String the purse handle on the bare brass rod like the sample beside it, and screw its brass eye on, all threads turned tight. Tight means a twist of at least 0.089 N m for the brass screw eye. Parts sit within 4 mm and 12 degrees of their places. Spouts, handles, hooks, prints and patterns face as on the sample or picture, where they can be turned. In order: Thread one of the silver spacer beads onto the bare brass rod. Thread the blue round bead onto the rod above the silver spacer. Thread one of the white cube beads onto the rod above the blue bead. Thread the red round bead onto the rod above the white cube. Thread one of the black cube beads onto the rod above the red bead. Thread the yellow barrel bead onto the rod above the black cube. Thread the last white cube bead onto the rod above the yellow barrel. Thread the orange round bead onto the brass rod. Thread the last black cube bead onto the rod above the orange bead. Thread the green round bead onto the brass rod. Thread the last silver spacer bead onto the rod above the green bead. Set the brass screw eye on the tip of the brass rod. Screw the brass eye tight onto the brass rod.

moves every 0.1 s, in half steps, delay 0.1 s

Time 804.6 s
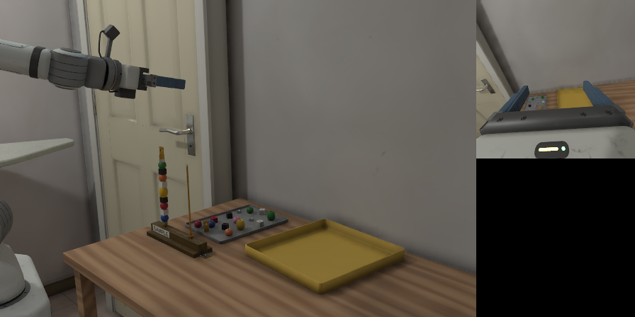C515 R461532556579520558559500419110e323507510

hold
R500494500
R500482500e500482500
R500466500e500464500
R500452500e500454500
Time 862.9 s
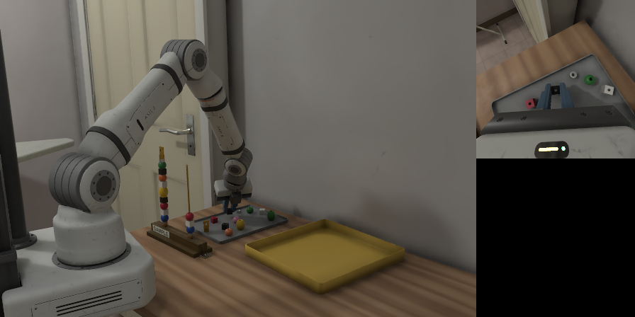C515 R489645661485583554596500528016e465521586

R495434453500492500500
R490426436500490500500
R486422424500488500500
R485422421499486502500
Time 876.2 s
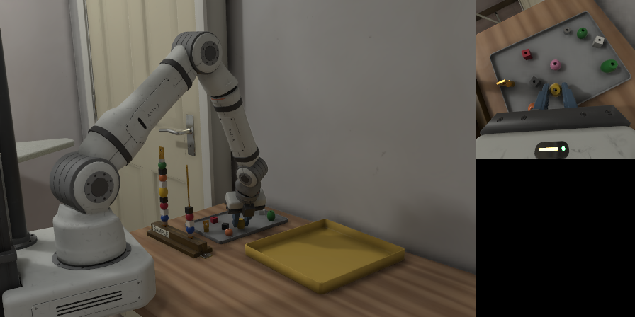C515 R498647636485585551596500528025e474516574

R490442479500494500500
R484430463500486500500
R478420447499480502500
R473418436499478502500
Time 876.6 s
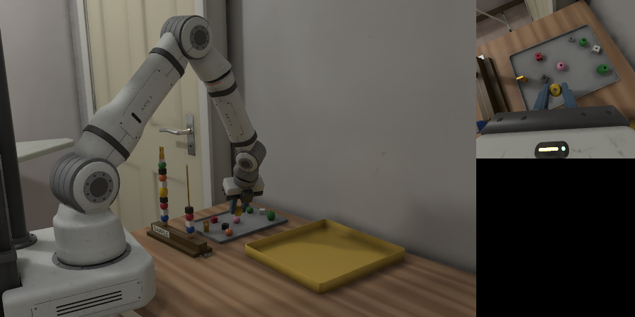C515 R495633629481585550593500536025e468506566

R469420434499478502500
R467420437500478500500
R463418440500478500500
R458418441500478500500
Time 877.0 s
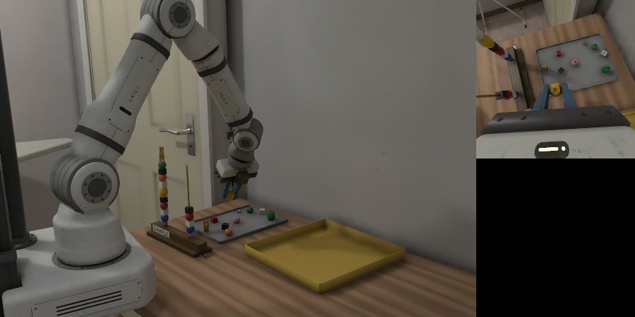C515 R488616616474585546587499550025e458494553

R454420443499480502500
R449420447499482502500
R444420451499484502500
R438424459500488500500
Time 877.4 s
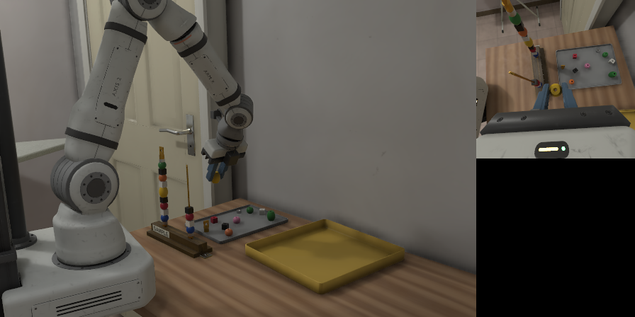C515 R480602606469585543580500560025e448487544

R436432467500490500500
R444448480
R460464488499496502500
R479482496
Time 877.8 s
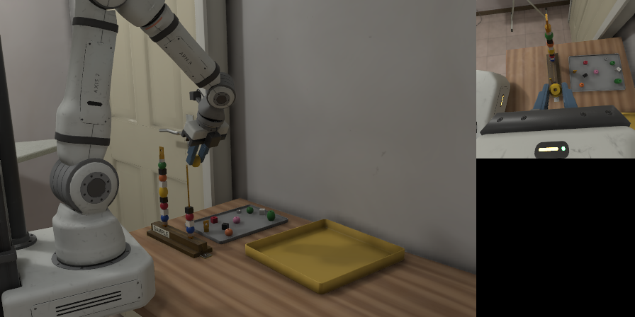C515 R468590600467585541577499564025e432481532

hold
hold
hold
hold
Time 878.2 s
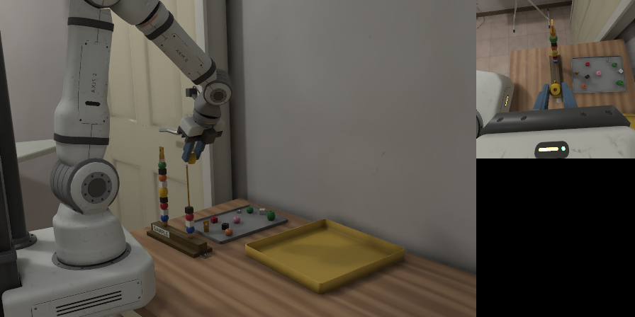C515 R466588599466585540576500565025e429480530

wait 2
R499500502
R495500504
R493500507
R492500509
R492500509
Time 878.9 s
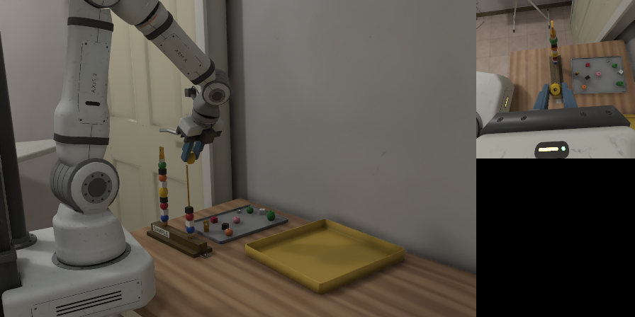C515 R465588600466585540576500565025e429480530

R493502507
R493502507
R493500507
R493500507
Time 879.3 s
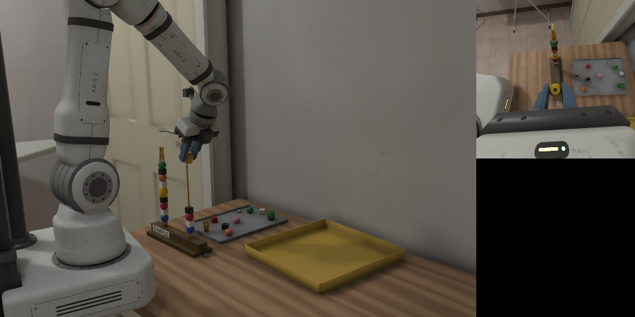C515 R463589602466585540576500565025e429480531

R493502507
R494506506
R496508502
R498510499
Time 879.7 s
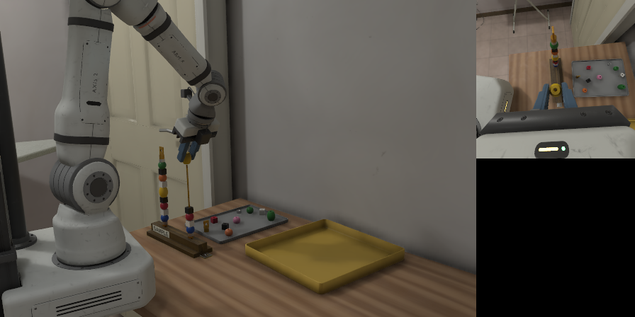C515 R462589603466585540576500565025e429480531

R500510500
R500512500
R500512500
R500508500
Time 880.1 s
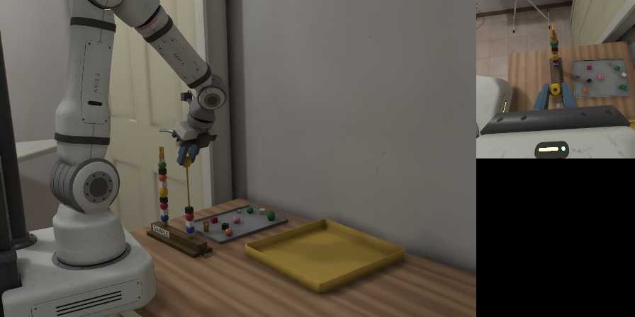C515 R462592603466585540576500565025e430481532

hold
hold
hold
R500512500
R500526500
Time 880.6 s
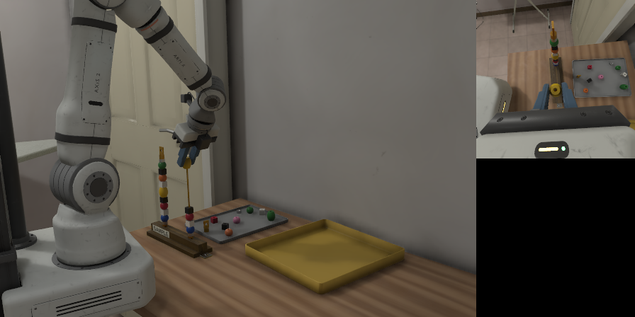C515 R462592603466585540576500565025e431481533

R500544500
R501558498
R501574498
R502580501
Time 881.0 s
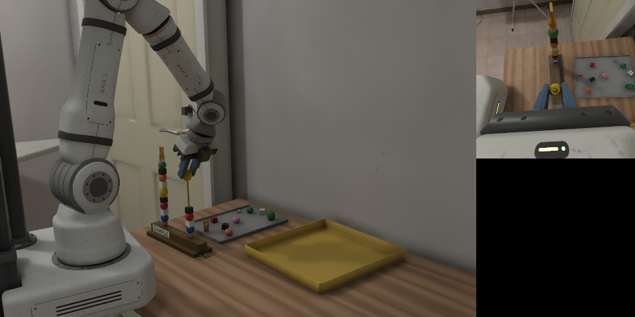C515 R462605603466585540576500565025e439483540

R500574500
R500562500
R498546499
R500530500500500500512
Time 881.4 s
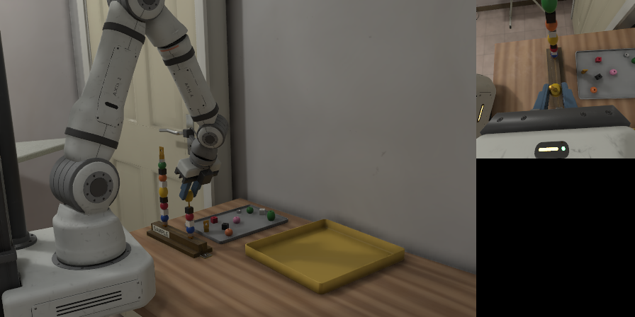C515 R462617604466585540576500565025e446487547

R500514500
hold
hold
hold
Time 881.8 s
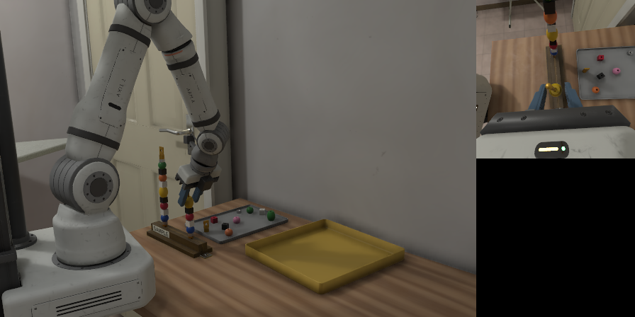C515 R462620604466585540576500565037e449489550

hold
R512496486
R524492470
R533490464
R535494473
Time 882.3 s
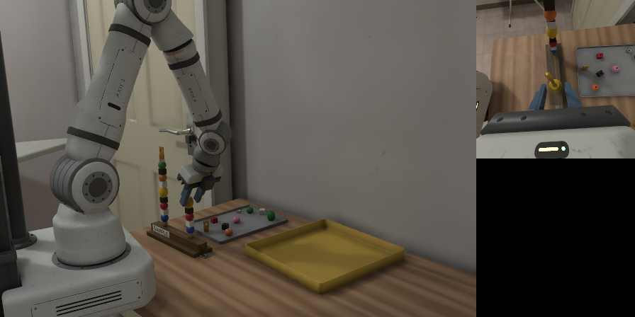C515 R466619600466585541576500565037e450488547

R543504497500502500500
R551516521500504500491
R556526546500508500500
R555530562500514500500
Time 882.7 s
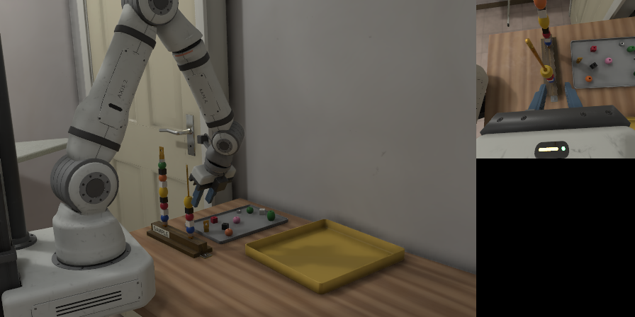C515 R475620600466585541577500563037e457492550

R555528577502522501500
R555528587504526501500
R558528591504530501500
R556528592504532501500
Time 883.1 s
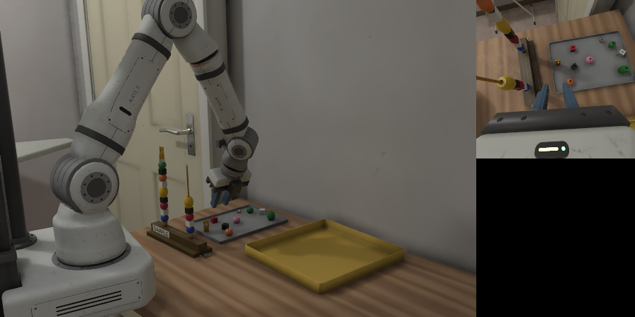C515 R486627616472584547586500551028e465500559

R555526594503534499500
R555526594503534499500
R555524594504534501500
R555524594504534501500
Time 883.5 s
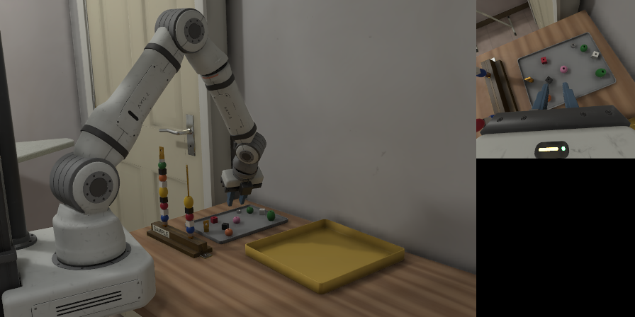C515 R496631633482583553595500532028e468506567

R554524593504534501500
R554524593506534499500
R555524591504534498500
R551522586504534498500
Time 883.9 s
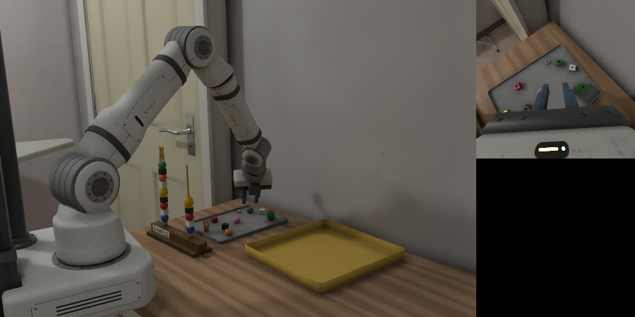C515 R509637655496581559600500507028e471519579

R539516571503528499500
R529510550503520499500
R516504527
R506502509501504498500
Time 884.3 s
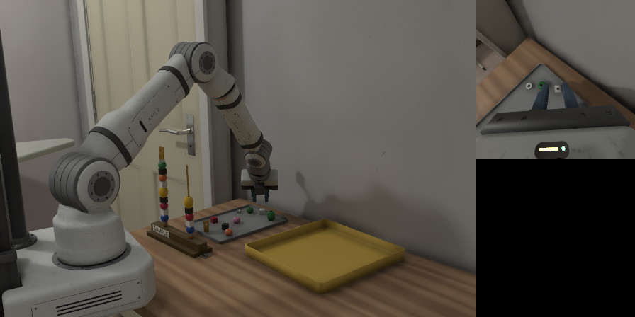C515 R516641667505580559600500491028e472525585

hold
hold
R500498500
hold
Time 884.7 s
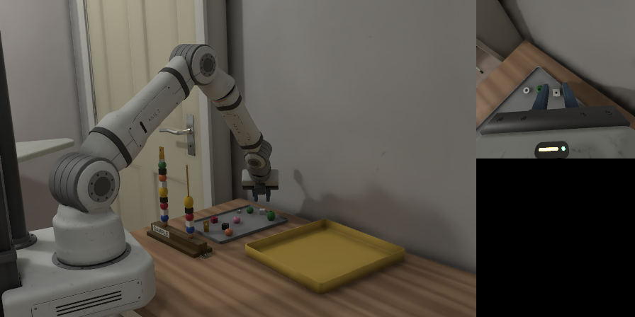C515 R517641668507580560599500489028e472525585

hold
R500508500
R500520500
R500530500
R500534500
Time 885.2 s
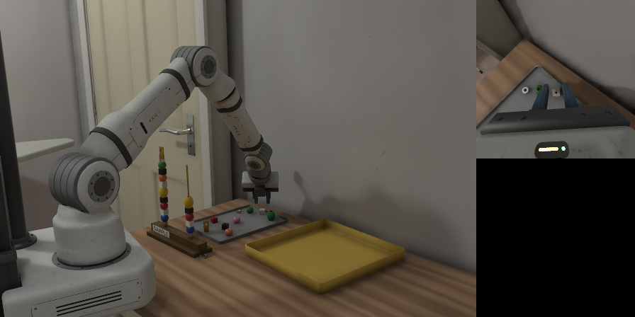C515 R517643668507580560599500489028e472527586

R498530499
R498522499
hold
R500502500
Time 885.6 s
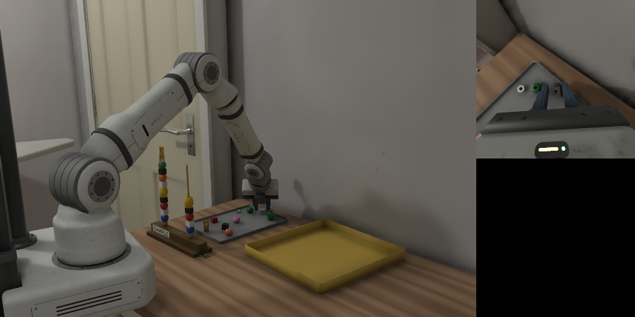C515 R517649668507580560599500489028e474531588

hold
R500500500500500500486
hold
hold
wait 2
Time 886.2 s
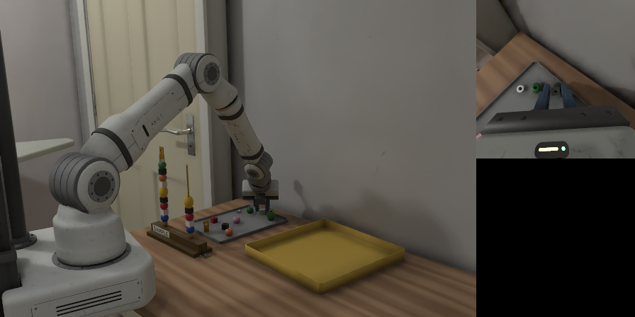C515 R517649668507580560599500489017e474531588

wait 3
R500482500
R500464500
R498450496
R495450489500498500500
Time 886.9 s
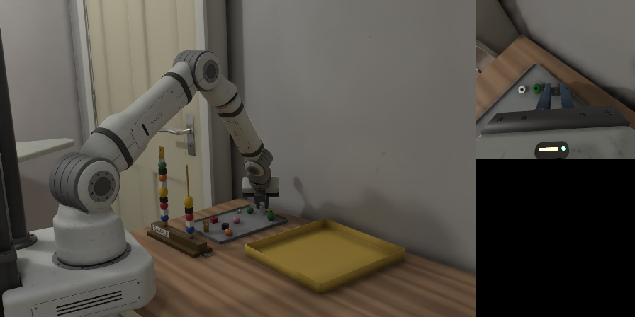C515 R517646668507580560599500489017e473529587

R484444473500492500500
R472440452500484500500
R463436437500480500500
R457438431499478502500
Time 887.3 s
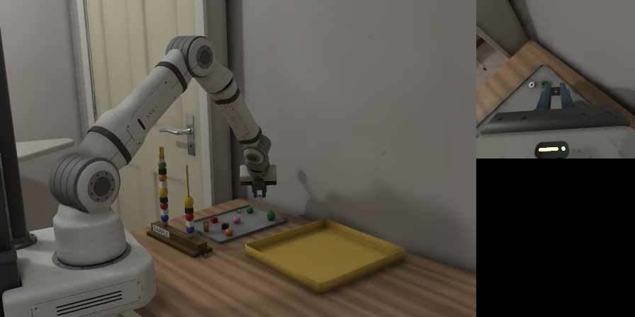C515 R513633661503580560600499496017e469515578

R455440427499476502500
R451442425499476502500
R451442425500476500500
R451442425500474500500
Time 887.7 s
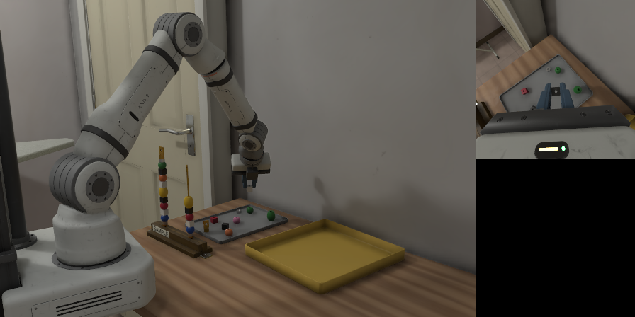C515 R505622648494580560600500510017e465506569

R451442425499474502500
R449444425499474502500
R448444427499474502500
R448446427499474502500
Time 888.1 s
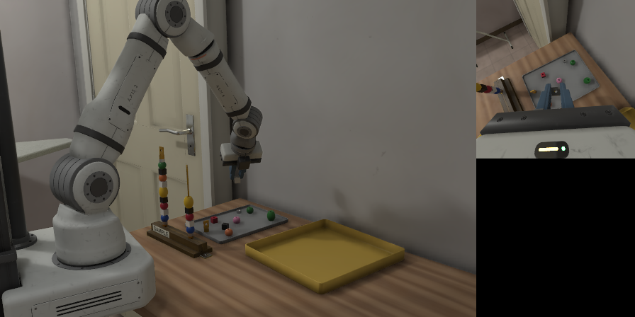C515 R493609631483580558596499529017e455493554

R446446426499474502500
R443448426500474500500
R440448427500474500500
R439450429499472502500
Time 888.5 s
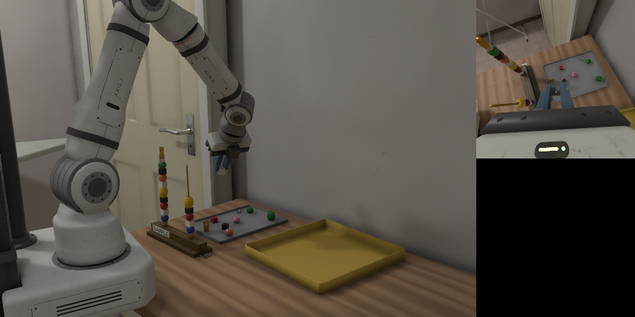C515 R484599618474580554590500544017e447487545

R437454432499472502500
R438460438499474502500
R449468450500480500500
R463478466500486500500
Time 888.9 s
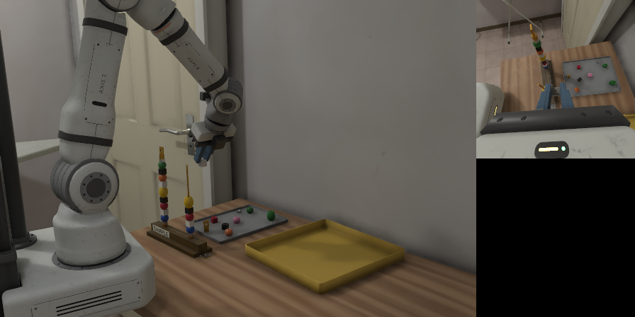C515 R470589603464580548579500561017e433481532

R479490484499492502500
R493498496499496502500
hold
hold
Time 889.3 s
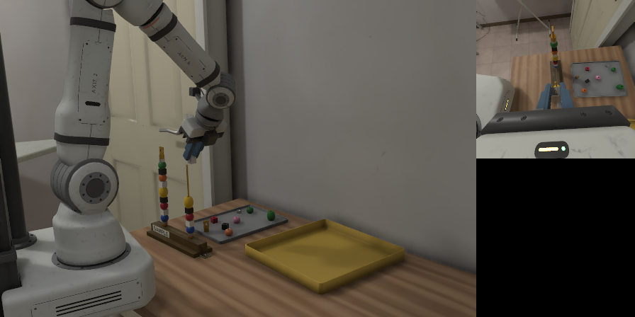C515 R466587599461580546576500565017e431480531

hold
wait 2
R499500502
R495500504
R493500507
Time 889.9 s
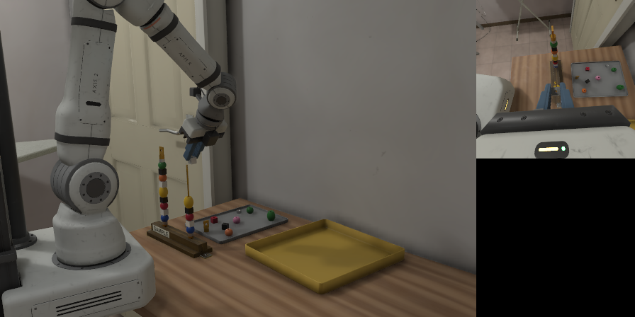C515 R466587600461580546576500565017e431480531

R490500508
R492502509
R493502507
R493502507
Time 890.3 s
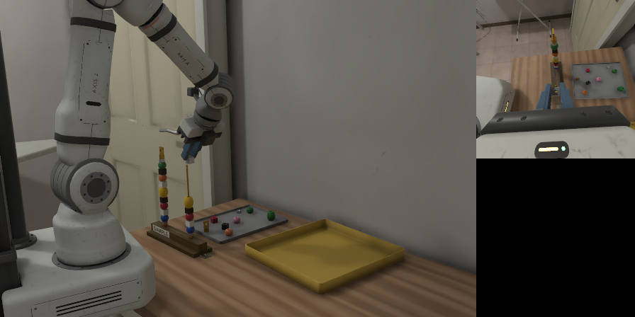C515 R464587601461580546576500565017e431480531

R491500506
R490500508
R492502509
R494504508
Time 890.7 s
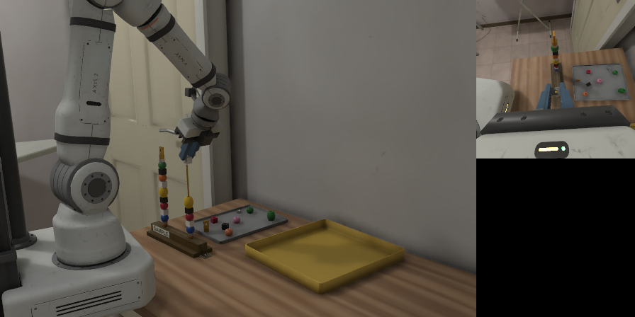C515 R462588603461580546576500565017e430480531

R497508505
R497510501
R498510499
R500510500
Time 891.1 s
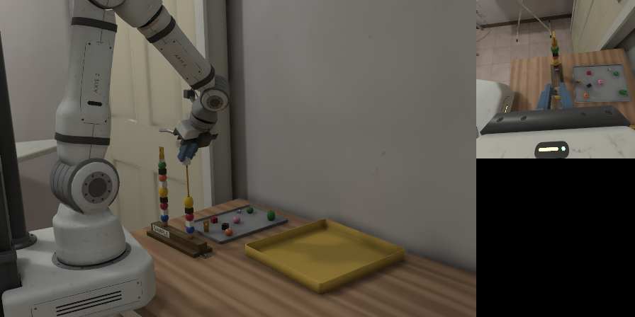C515 R462589604461580546576500565017e431481532

R500510500
R500508500
R500504500
hold
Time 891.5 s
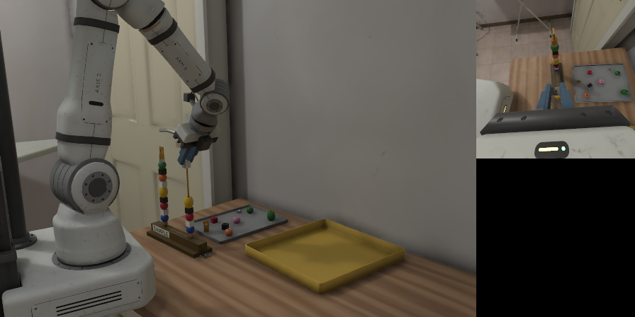C515 R462591604461580546576500565017e432481533

hold
R500512500
R500528500
R501552498
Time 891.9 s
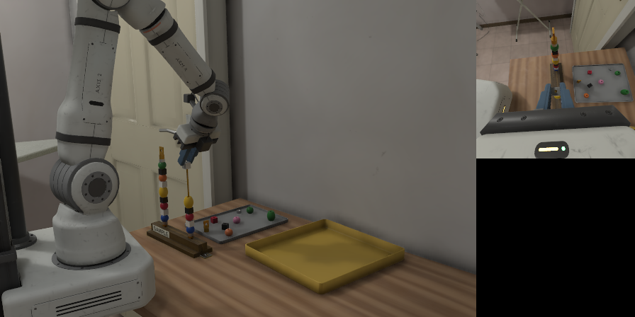C515 R462592604461579547576500565017e433481534

R500576500
R501574503
R498562499
R498548499
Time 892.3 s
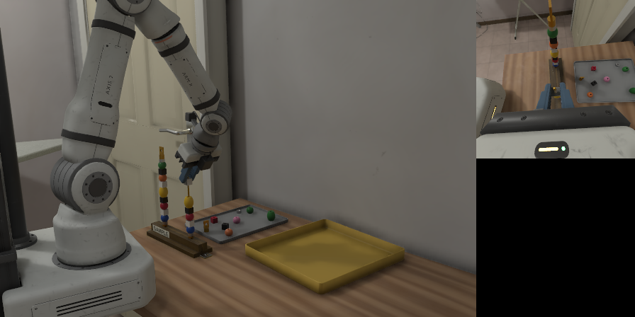C515 R462607604461580546576500565017e443485542

R502532501501500498512
R500516500
hold
R500500500
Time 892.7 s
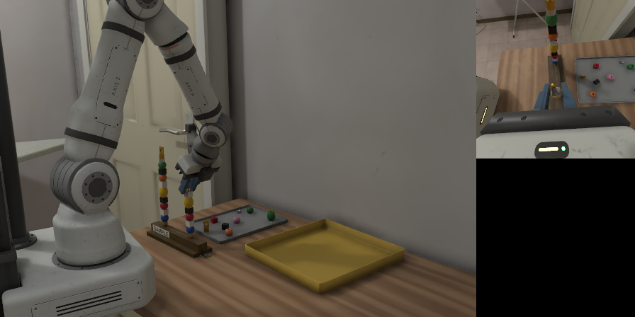C515 R462612604461580546576500565028e446486545

hold
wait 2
R512494486
R523492472
R531490463
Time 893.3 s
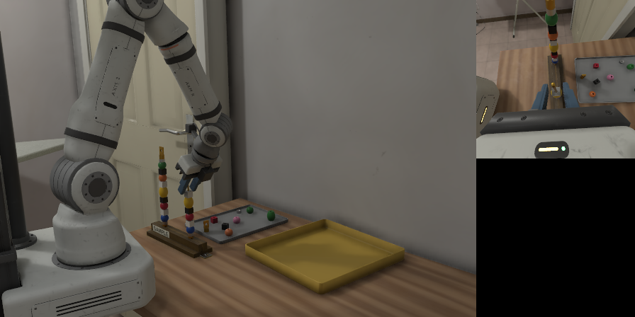C515 R463611602461580546576500565029e446486543

R534496467
R539512485
R545530501498502499504
R543540514497504501500
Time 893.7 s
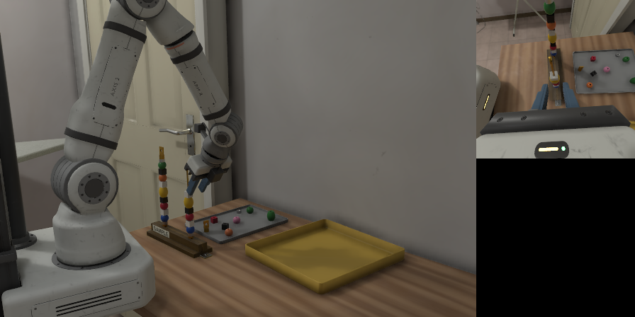C515 R469611597461580546576499565029e449487542

R535542523498508499500
R532548538497514498500
R534556554493522496500
R537564568492528494500
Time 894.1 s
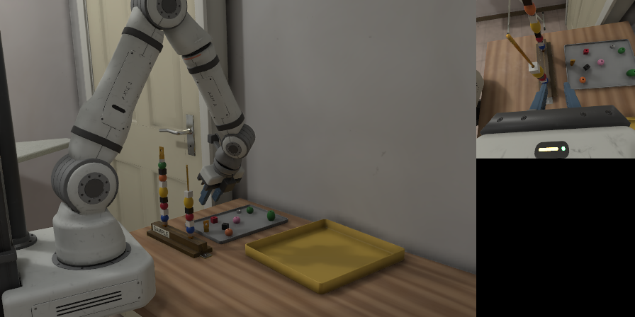C515 R478621603465581547581500559033e461494551

R535568571492532494500
R535566571492534494500
R535562566492532494500
R529550555492526494500
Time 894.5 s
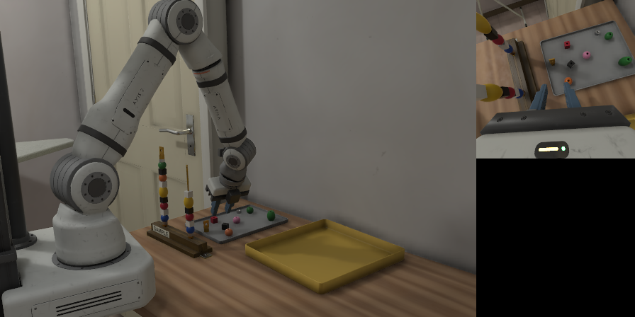C515 R485633616477585548591501542033e466501561

R520534539495520497500
R510516521
hold
R500500500
